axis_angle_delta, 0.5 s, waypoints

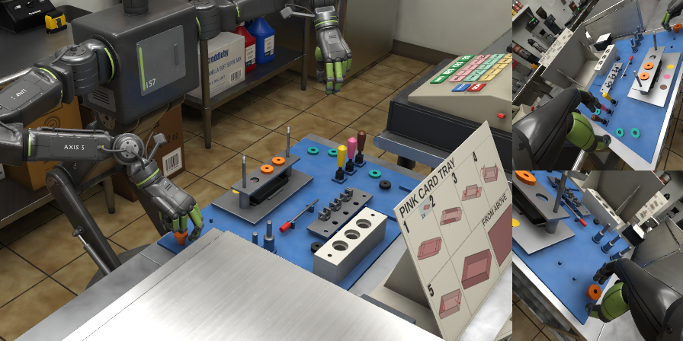R 393 -265 46, 0 0 -100, 97 25 0, 46, tips 15 16 124, 23 77 125, 7 77 125, -10 40 66, -21 39 60. L 432 258 221, 0 -1 -100, -82 58 0, 55, tips 15 -12 125, 24 -82 125, 6 -82 125, -10 -40 66, -21 -39 60. Base. Camera 1179 -1021 908, -51 67 -55, 79 61 0

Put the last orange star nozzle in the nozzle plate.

right position: 0.3 0.0 -0.2; gripper: 3.1; thumb: 0.0 0.7 0.0; index: 0.0 -0.8 0.0; middle: 0.0 -0.9 0.0; ring: 0.0 0.0 0.0; little: 0.0 0.0 0.0
left position: 0.1 0.1 0.0; rotation: 0.12 0.08 0.99 0.4; gripper: 5.5; thumb: 0.0 -0.1 0.0; index: 0.0 0.1 0.0; middle: 0.0 0.1 0.0; ring: 0.0 0.0 0.1; little: 0.1 0.0 -0.1
base: 0.0 -0.1 0.0
